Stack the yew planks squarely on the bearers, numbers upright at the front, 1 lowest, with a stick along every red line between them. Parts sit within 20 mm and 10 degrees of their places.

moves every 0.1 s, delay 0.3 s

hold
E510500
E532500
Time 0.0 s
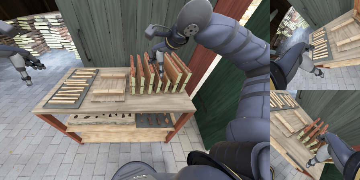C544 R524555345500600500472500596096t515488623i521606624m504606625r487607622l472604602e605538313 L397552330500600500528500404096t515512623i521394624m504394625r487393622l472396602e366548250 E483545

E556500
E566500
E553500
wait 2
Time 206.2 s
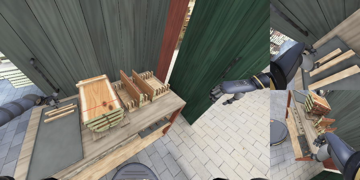C544 R608590322500600501405500531034t515522624i521572625m504571625r488572621l473574609e638551240 L343649358500600500546499411028t515475624i523432625m507431625r490460566l478461559e367570263 E500545

hold
L500501500
L500508500
L500515500
L500512500
L500506500
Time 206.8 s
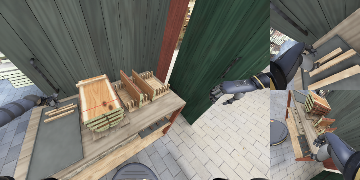C544 R608590322500600501405500531034t515522624i521572625m504571625r488572621l473574609e638551240 L342650358500600500546500411028t515475624i523432625m507431625r490460566l478461559e367570264 E500545

L499503501
L499503502
L499503503
L499504503
L498504503
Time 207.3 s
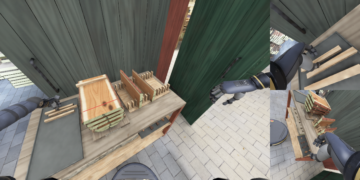C544 R607590322500600501405500531034t515522624i521572625m504571625r488572621l473574609e638551240 L342654358500600500546500411028t515475624i523432625m507431625r490460566l478461559e368573266 E500545

L499504503
hold
hold
hold
hold
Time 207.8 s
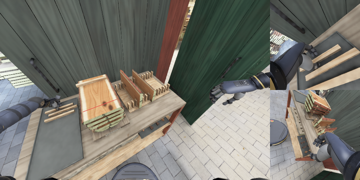C544 R608590322500600501405500531034t515522624i521572625m504571625r488572621l473574609e638551240 L342656360500600500546500411028t515475624i523432625m507431625r490460566l478461559e370574268 E500545

R507505507 L499499500t500496500i501503500m500504500
R515511515 Lt500495500i501504500
R522516522 L500499500t500495500i500504500m500504500
R526519526 Lt500495500i500505500m500505500
R526520527 Lt500496500i500504500
R525519526500500500500 Lt500496500i500505500m500505500
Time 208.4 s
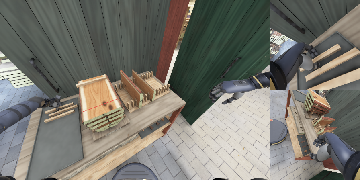C544 R612593326500600501405500531034t515522624i521572625m504571625r488572621l473574609e637550245 L342656360500600500546500411021t515471624i524435625m507435625r490460566l478461559e370574268 E500545

R520515521 Lt500499500i500501500m499500500
R515511516 Lt501492498i499503499m499503499r500500499l501500499
R508505508 Lt501486495i499505498m499505497r500500497l501500497
R503501502 L500499500t502482493i498507497m500507496
L500490500t501484494i499508497r500500497
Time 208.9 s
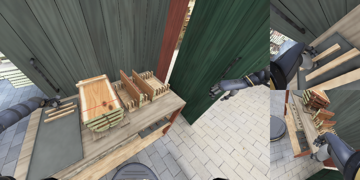C544 R624603339499600500405499531034t515522624i521572625m504571625r488572621l473574609e634548260 L341656360500600500546500411016t515469625i524439626m506438625r490460566l478461559e369574267 E500545

L501479499t501484495i499509497m500509497r500500497l501499497
L504469498501502500500
L509463496501504499500r500500497
L515457493500506499500r500500497l500500498
L520452492500506499500
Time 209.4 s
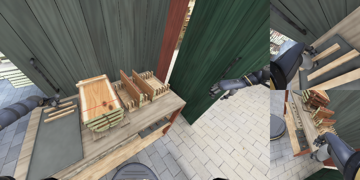C544 R626604341500600500405500531034t515522624i521572625m504571625r488572621l473574609e634548261 L342650359500600500546500411013t515467624i524439625m506438625r490460562l479461555e367570264 E500545

L523450491500506499500r500499497l500499498
L525452491500507499500
L528454491500507499500
L531456491500507499500
L534458491500507499500r500499499l500499499
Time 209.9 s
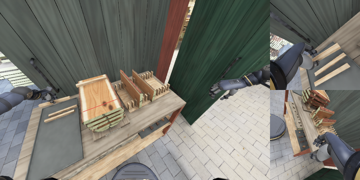C544 R626604341500600500405500531034t515522624i521572625m504571625r488572621l473574609e634548261 L352626356501600501536500407013t515467624i524439625m506439625r490459558l479460552e362559253 E500545

L537460491500507499500
L540464491499507499500
L543467492500507499500r499499499
L546471494500508499500
L548475494500507499500
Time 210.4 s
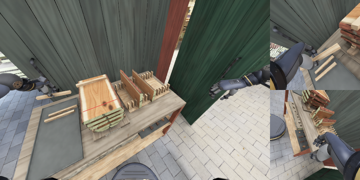C544 R626604341500600500405500531034t515522624i521572625m504571625r488572621l473574609e634548261 L370602351502600501523501403013t515467624i524439625m506439625r490458557l478458551e361554247 E500545

L550480495500507500500
L551484495500507500500
L553487496500507499500e504503522
L554490496499507499500e506503527
L554494497500507500500e508504530
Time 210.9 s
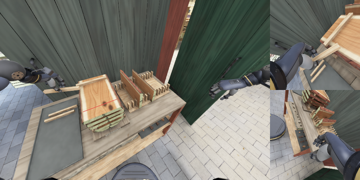C544 R626604341500600500405500531034t515522624i521572625m504571625r488572621l473574609e634548261 L396589347502600501510501400013t515467624i524439625m506439625r490458556l478458551e362555252 E500545

L554497498500507500500e511506534
R500500500 L555499498500506500500e514506537
L555501498500506500500
L555502498500506500500
L555502498500506500500
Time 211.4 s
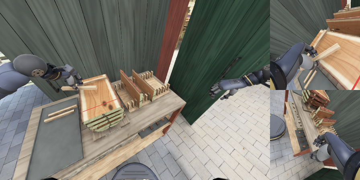C544 R626603341500600500405500531034t515522624i521572625m504571625r488572621l473574609e634548261 L426584345502600501497501400013t515467624i524439625m506439625r490458556l478458551e367556269 E500545

L555502499500506500500
L554503499500506500500
L554504499500506500500e535502538
L554504498500506500500e538500536
L555503498500505500500e542501535
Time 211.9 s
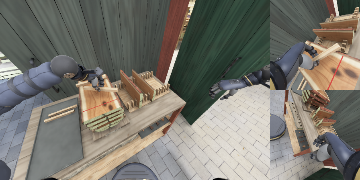C544 R626604341500600500405500531034t515522624i521572625m504571625r488572621l473574609e634548261 L456586344502600501486501401013t515467624i524439625m506439625r490458556l478458551e381561291 E500545

L555502498500505500500e544501532
L555502498500506500500
L554502498500506500500
L554502498500505500500
L554502498501505500500
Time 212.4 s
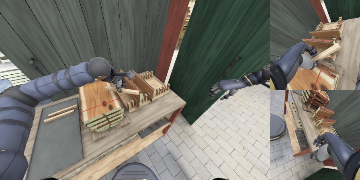C544 R626604341500600500405500531034t515522624i521572625m504571625r488572621l473574609e634548260 L486588343501600500476500403013t515467624i524439625m506439625r490458556l478458551e404561309 E500545

L554502498501505500500e547497514
L552503498500504500500e548494511
Re500498502 L543503498500503500500
L532502499500502500500
R499499500500499500500 L516501500
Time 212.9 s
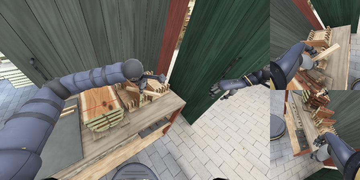C544 R626604341500600500405500531034t515522624i521572625m504571625r488572621l473574609e634548260 L515589342500600500466500406013t515467624i524439625m506439625r490458556l478458551e431560318 E500545

L504501499500501499500
R498499500500500500500
L498499500
hold
hold
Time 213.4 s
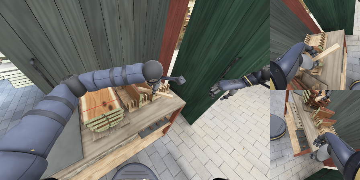C544 R626604341500600500405500530034t515522624i521572625m504571625r488572621l473574609e634548261 L527591341500600500463500407013t515467624i524439625m506439625r490458556l478458551e438560319 E500545

hold
hold
L499499500
hold
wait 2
B500500502
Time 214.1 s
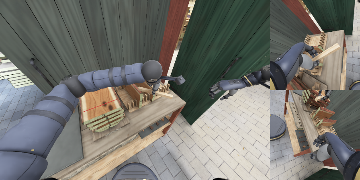C544 R626604341500600500405500530034t515522624i521572625m504571625r488572621l473574609e634548261 L527590341500600500463500407013t515467624i524439625m506439625r490458556l478458551e438560319 E500545

B500500510
B500500521
R498499501 B500500532
B500500542
L498500500 B500500551
R498500501 L498500500 B500500559
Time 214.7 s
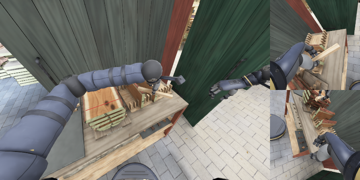C544 R626604341500600500405500531034t515522624i521572625m504571625r488572621l473574609e634548261 L527590342500600500463500407013t515467624i524439625m506439625r490458556l478458551e438560319 E500545

L498500500500499500500 B500500565
B500500571
R499499500 B500500575
B500500578
R499499500 B500500579
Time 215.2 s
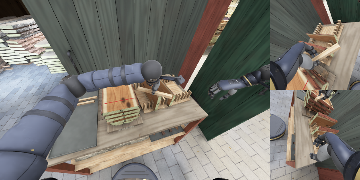C544 R625604341500600500405500530034t515522624i521572625m504571625r488572621l473574609e634548261 L526590342500600500464500407013t515467624i524439625m506439625r490458556l478458551e438560319 E500545

B500500578
B500500576
B500500573
B500500569
B500500562
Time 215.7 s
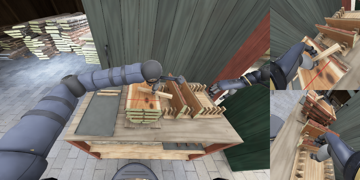C544 R625604341500600500405500530034t515522624i521572625m504571625r488572621l473574609e634548261 L527590341500600500464500407013t515467624i524439625m506439625r490458556l478458551e438560319 E500545

B500500554
R501500499 B500500545
B500500536
R501500498 L501499499 B500500526
R501500498 B500500515
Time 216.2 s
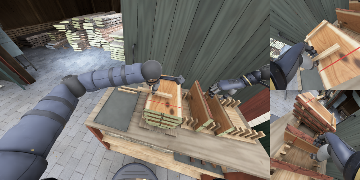C544 R626604341500600500405500530034t515522624i521572625m504571625r488572621l473574609e634548261 L527590341500600500464500407013t515467624i524439625m506439625r490458556l478458551e438560319 E500545

R502500498 L502500499
L502500499
hold
Li498508498m500509496r500499500
hold
